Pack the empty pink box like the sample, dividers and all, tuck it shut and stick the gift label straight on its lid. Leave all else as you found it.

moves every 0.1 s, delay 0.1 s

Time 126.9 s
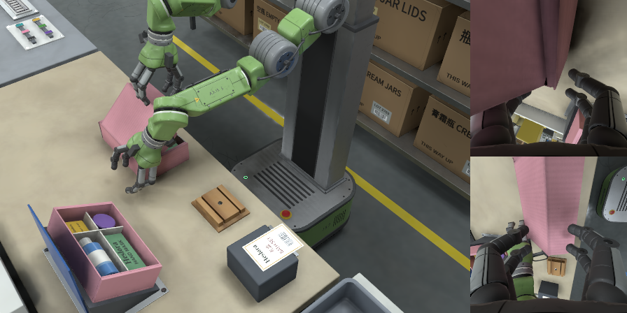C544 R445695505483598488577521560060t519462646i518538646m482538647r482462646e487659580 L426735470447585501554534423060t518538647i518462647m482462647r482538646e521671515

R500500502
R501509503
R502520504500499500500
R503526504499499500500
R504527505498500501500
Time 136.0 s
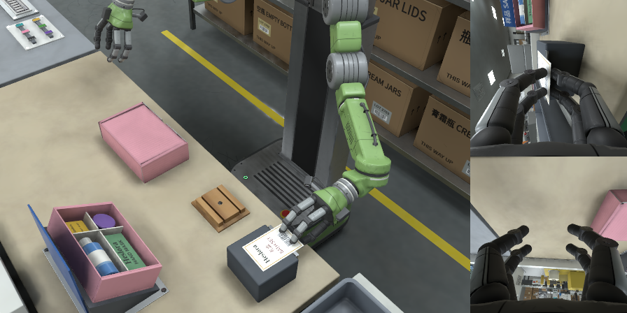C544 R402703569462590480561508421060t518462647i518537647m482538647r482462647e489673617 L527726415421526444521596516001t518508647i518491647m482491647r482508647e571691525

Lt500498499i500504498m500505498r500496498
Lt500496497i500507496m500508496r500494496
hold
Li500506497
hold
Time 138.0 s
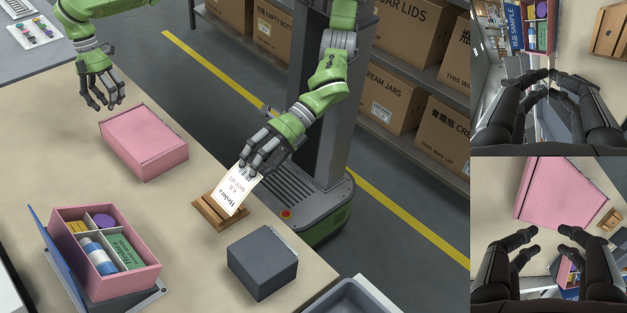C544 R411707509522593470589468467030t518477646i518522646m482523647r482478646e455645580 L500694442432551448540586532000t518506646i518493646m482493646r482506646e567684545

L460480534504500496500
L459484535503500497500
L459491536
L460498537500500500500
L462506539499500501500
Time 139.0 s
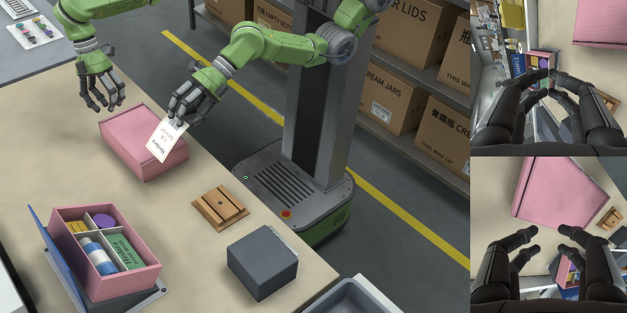C544 R411707510521593469589468467030t518477646i518523646m482523647r482478646e455646580 L458695482434553447541585533000t518506646i518493646m482493646r482506646e566685548

L468518541
L469519541499500502500
L469519540499500502500
L470519539
L475516533500500500500
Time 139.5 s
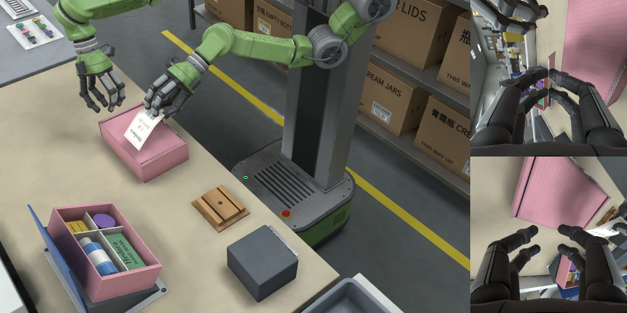C544 R411707510521593469589468466030t518477646i518523646m482523647r482478646e455646580 L442705501432550445538587532000t518506646i518493646m482493646r482506646e561687548

L482513525
L490507515
hold
hold
hold
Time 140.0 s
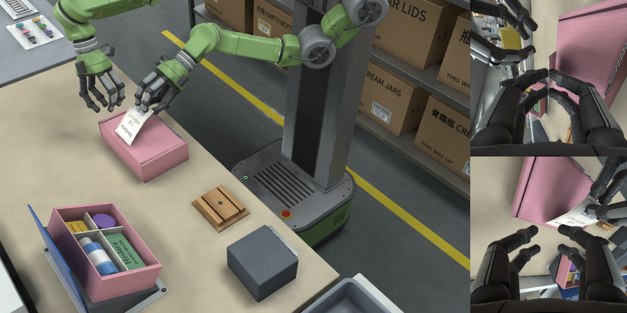C544 R411707510521593469589468467030t518477646i518523646m482523647r482478646e455646580 L435709510433550445539587532000t518506646i518493646m482493646r482506646e554688549

hold
hold
L501499500
L502499499
hold
hold
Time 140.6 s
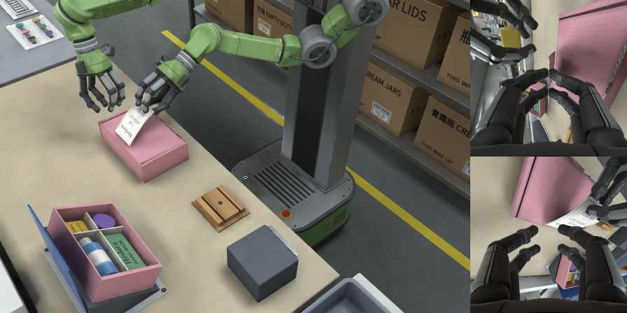C544 R411707510521593469589468467030t518477646i518523646m482523647r482478646e455646580 L436709510433550446539587532000t518506646i518493646m482493646r482506646e555688549

hold
R508503492 L503506502501500498500
R515506484499500501500 L505513504503500496500
R519508479 L506516504504500495500
R521509477 L506515504504500495500
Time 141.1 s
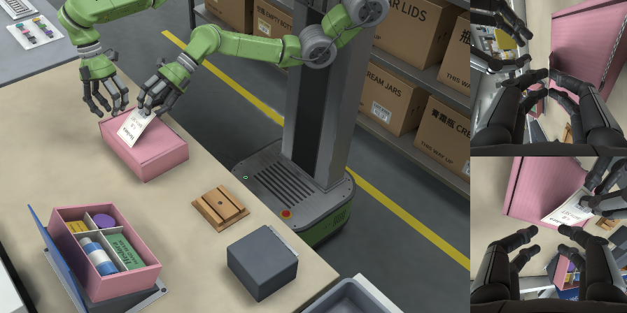C544 R415710504521593468589469467030t518477646i518523646m482523647r482478646e458647578 L437714511435555447543584535000t518506646i518493646m482493646r482506646e555688549

R521511478 L506515504504500495500
R520514480 L505515504504500495500
R517514484 L505514504503500496500
R513512489 L505513504503500496500
R507507495 L503508503
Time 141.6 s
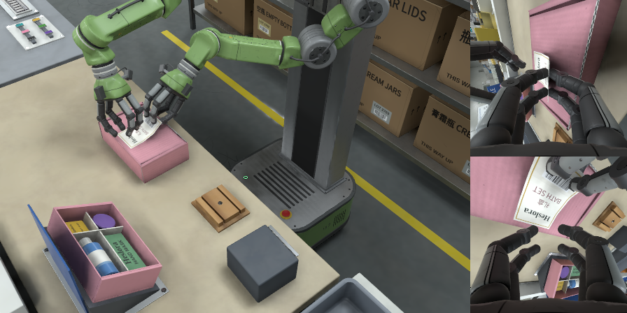C544 R424717493521593469589469467030t518477646i518523646m482523647r482478646e461648572 L440723513440564451549577540000t518506646i518493646m482493646r482506646e554688549

hold
R502499501
hold
hold
L501499501
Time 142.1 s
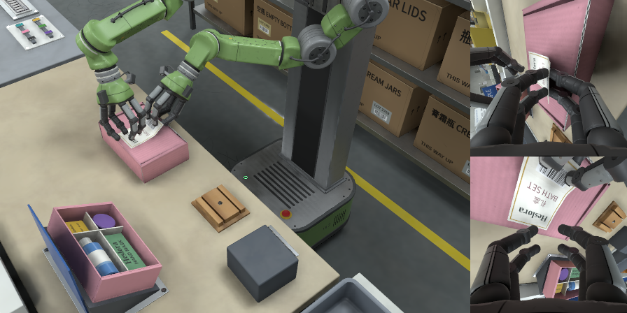C544 R425718493521593468589469467030t518477646i518523646m482523647r482478646e462649572 L440723513441564451550577541000t518506646i518493646m482493646r482506646e554688549

hold
R501498501 L501499502
hold
hold
hold
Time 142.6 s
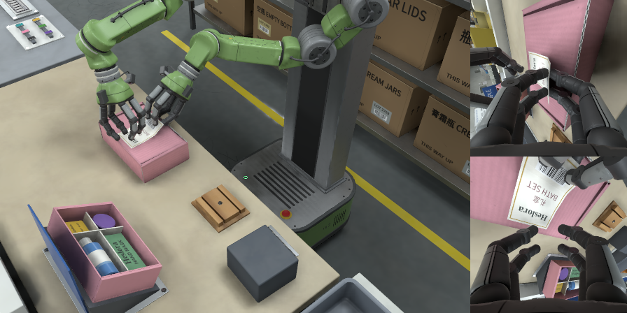C544 R425717493521593468589469467030t518477646i518523646m482523647r482478646e462648572 L440723513441564451550577541000t518506646i518493646m482493646r482506646e554688549

R501506502
R501512501
R501514501
R501510502
R504506505
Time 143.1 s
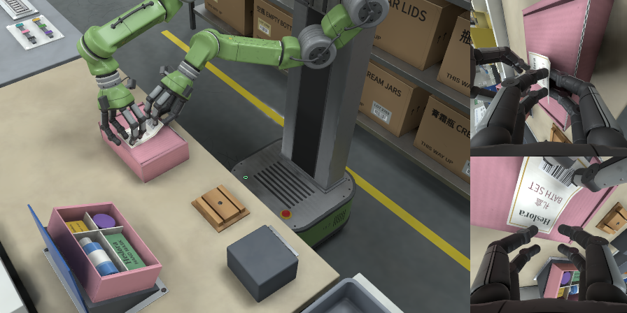C544 R425722493521593468589469467030t518477646i518523646m482523647r482478646e461649571 L440723513441564451550577541000t518506646i518493646m482493646r482506646e554688549

R507503508
R509503510t501499501
R510503511
R509503510t501497502
R508503509
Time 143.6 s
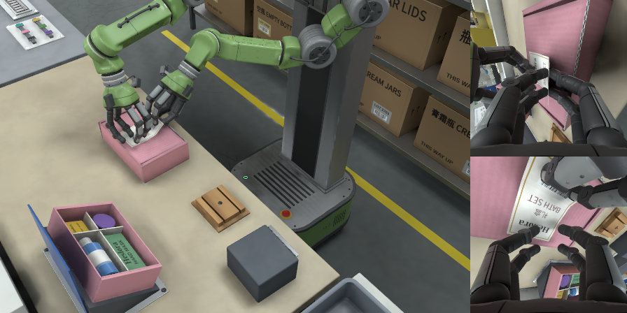C544 R428723497520593468589469467027t518480646i518523646m482523647r482478646e465655576 L440723514441564452550577540000t518506646i518493646m482493646r482506646e554688549

R506503507
Rt501495502
hold
Rt501494502
L500499500
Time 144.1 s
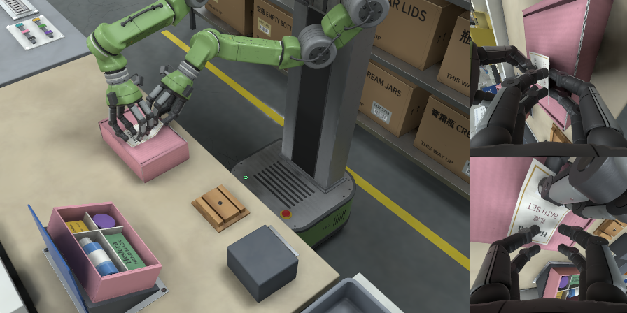C544 R429723498520593468589469467027t519479646i518523646m482523647r482478646e466656577 L440723513441564452550577541000t518506646i518493646m482493646r482506646e554688549

Rt500494502 L499496499
Rt500493502 L497494498i500503499m500505498r500496499
R502504502 Lt500499500i500501500m500502500r500499500
Rt500493501 L499498499t500501500i500499500m500499500r500501500
Rt500492501 Lt500502500i500499500m500499500
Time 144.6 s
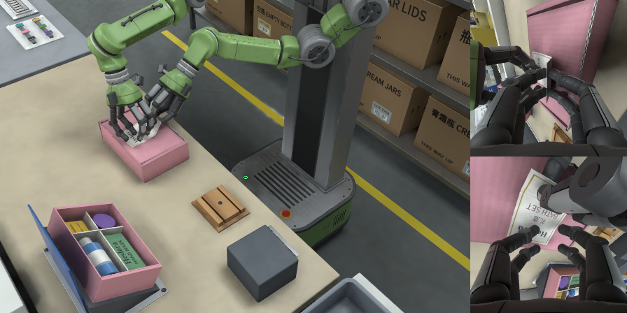C544 R429723498520593468589469467028t518479646i518523646m482523647r482478646e466656577 L439722513441564451550577541000t518506646i518492646m482493647r482506646e553687549

Lt500502500i500498500m500498500r500502500
Rt501492502 Lt500503500i500497500m500497500r500503500
Rt501491503 L501500501t500507500i500494500m500494500r500507500
Lt500514500i500489500m500489500r500514500
Lt500516500i500489500m500489500r500517500
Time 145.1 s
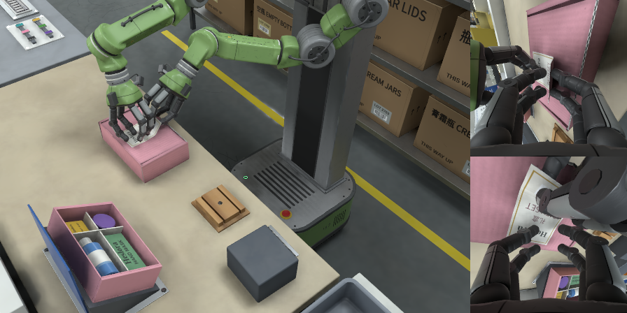C544 R429723498520593468589469467029t519478646i518523646m482523647r482478646e466656577 L439721513441564452550577541013t518515646i518486646m482486647r482514646e553687549

Lt500514500r500515500
Rt500491502 Lr500511500
Lm500498500
Lt500499499i500504499m500505498r500499500
Rt500490503 Lt500494499i500507498m500509497r500494499
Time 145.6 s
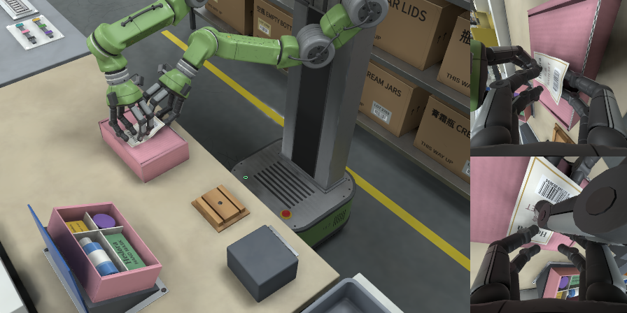C544 R429723498520593468589469467029t519478646i518523646m482523647r482478646e466656577 L439721512440564451550577540033t518528646i518478646m482479647r482525646e553687549

Lm500508498
hold
L501498501t500497500i500503500m500502500r500497500
Rt500490502 L502498502m500502500r500497500
L502498502
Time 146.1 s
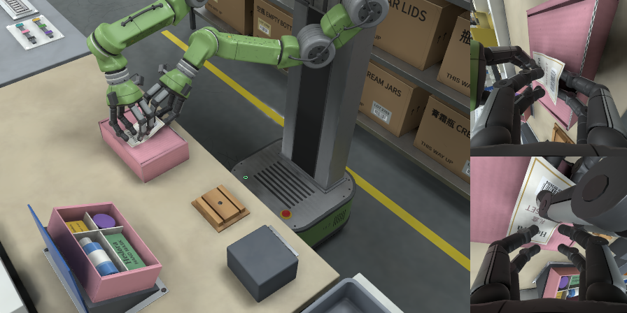C544 R429723498520593468589469467029t519478647i518523646m482523647r482478646e466656577 L439721513441564452550577540019t518521645i518486645m482487644r482518645e553687549

Rt500489502 L502498502r500499500
L502497502i500500501m500500501
Li500499501m500499501r500501500
Rt500488503 L502498502t500502501i500492502m500490502r500505501
L502498502i500492501r500506501
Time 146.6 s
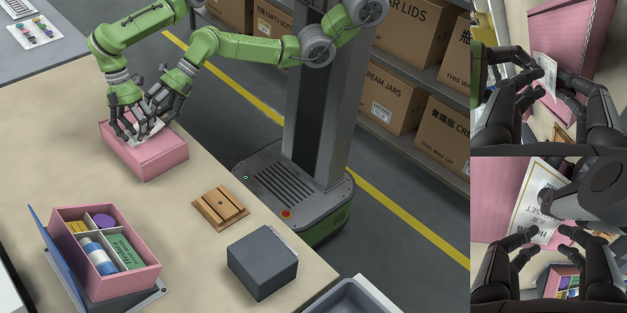C544 R429723498520593468589469467029t519478646i518523646m482523647r482478646e466656577 L440721513441564452550577540018t518520645i518486646m482488645r482517646e554687549

L502498502r500506501
hold
L502499502
L502498502m500499500r500500499
Rt500489502 Lr500499499
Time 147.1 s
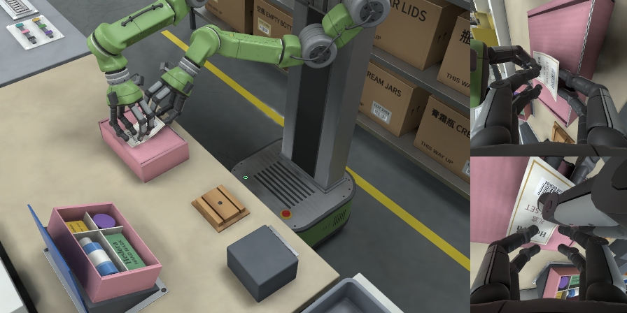C544 R430723498520593468589469467030t518477647i518523646m482523647r482478646e466656576 L441720514440564452550577540028t518522646i518478647m482479647r482524647e554687549

Rt500490502
Lr500499500
hold
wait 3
Rt500490503 L499500500
hold
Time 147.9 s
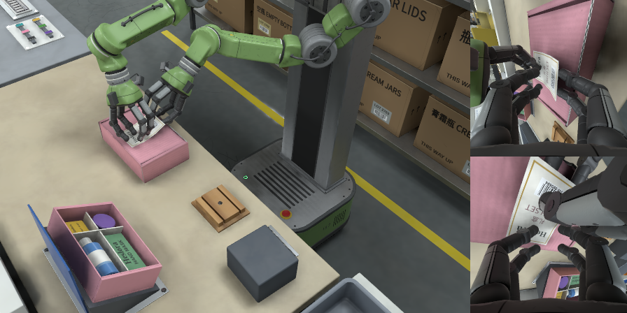C544 R429723498520593468589469467029t518477646i518523646m482523647r482478646e466656576 L440720514441564452550577540028t518522646i518478647m482478647r482522646e554687549

Rt500491502
hold
hold
L502499501
L504499502
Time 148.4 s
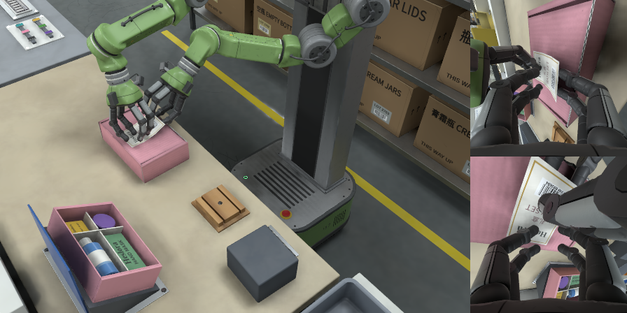C544 R429723498520593468589469467029t518478646i518523646m482523647r482478646e466656577 L440720514441564452550577540028t518522646i518478647m482478647r482522646e554687549

L507499503
L509498504
L513497504
L516498503
L511499502
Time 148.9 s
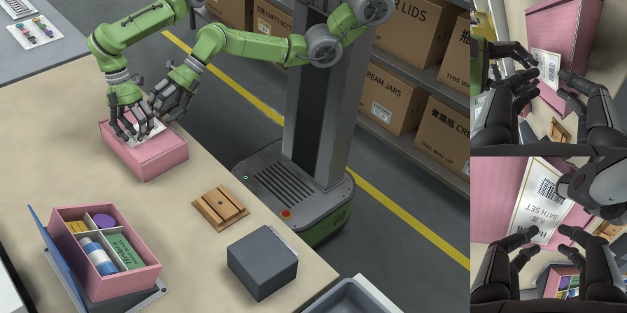C544 R429723498520593468589469467029t518478646i518523646m482523647r482478646e466656577 L445719515441564452550577540028t518522646i518478647m482478647r482522646e558687550

hold
hold
Rt501491503
hold
L502499500
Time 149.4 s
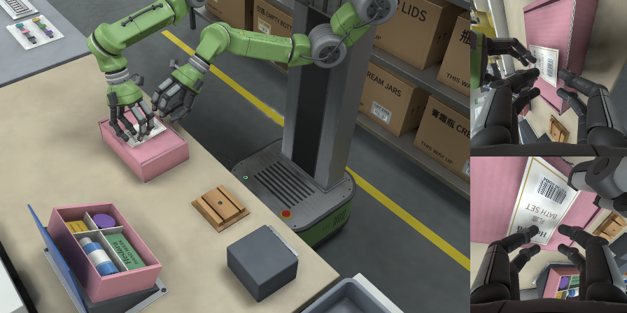C544 R429723498520593468589469467029t519478646i518523646m482523647r482478646e466656576 L447719515441564452550577541028t518522646i518478647m482478647r482522646e561688550

L511497497
L521496494500501499500t500503500i500497500m500497500r500503500
Rt500491502 L524495489498504495500t500506500i500494500m500494500r500506500
L523494484495509490500
L521493478493514485500
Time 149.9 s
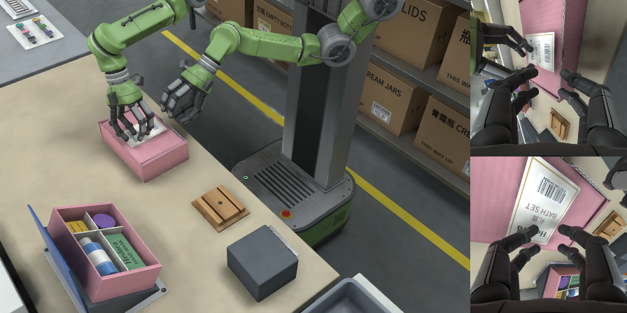C544 R429723498520593468589469467029t519478647i518523646m482523647r482478646e466656576 L456717512442566453555575537035t518526646i518475647m482475647r482526647e567687550

R503504503 L520492475492517482500
R511504507 L519491475492518482500
R520504512 L519491475491519482500
R527505519 L519490475491520482500
R529506524t501497501 L518490476492520482500
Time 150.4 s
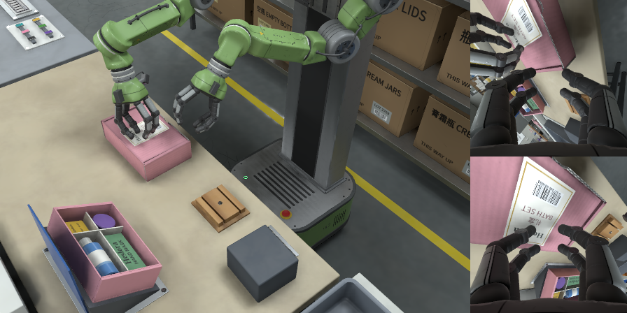C544 R434722500519593468589470467034t518473647i518523646m482523647r482478646e469659579 L467714498450577460583555503039t518528646i518472647m482472647r482528647e568684550

R524506527t501499501 L517490475492521483500
R516506526t501500501 L517490474492521484500
R500506519 L516490472491521485500
R486506510t501499500 L515490470491522485500
R477504497t501496501 L514490468491523485500
